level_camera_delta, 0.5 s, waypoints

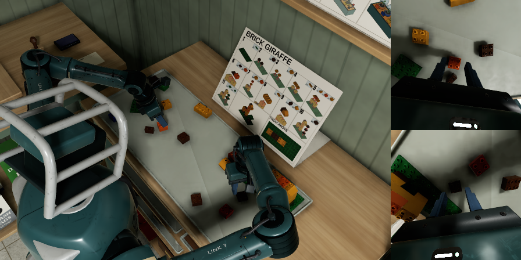R 138 1084 675, -1 100 0, -97 -1 -24, 43. L -126 1083 963, 32 94 12, 35 0 -93, 43. Base. Camera 1140, -1 77 64, 100 1 0

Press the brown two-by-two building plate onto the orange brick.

R500538500 L500500500 B500500500
